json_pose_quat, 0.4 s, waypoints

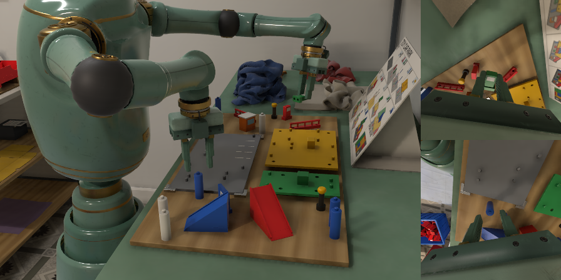R 344 -229 899, 0 1 -100, 91 41 1, 40. L 598 305 897, -13 -17 -98, 67 -74 4, 23. Base. Camera 523 -1142 1338, -15 91 -38, 99 15 -4
{"right": {"position": [0.344, -0.229, 0.899], "rotation": [0.000, 0.544, 0.839, 0.003], "gripper": 0.040}, "left": {"position": [0.598, 0.305, 0.897], "rotation": [0.058, 0.929, 0.353, -0.094], "gripper": 0.023}, "base": [0.000, 0.000, 0.000]}

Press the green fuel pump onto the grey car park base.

{"right": {"position": [0.343, -0.229, 0.900]}, "left": {"position": [0.564, 0.248, 0.909], "rotation": [0.092, 0.964, 0.244, 0.057], "gripper": 0.001}}
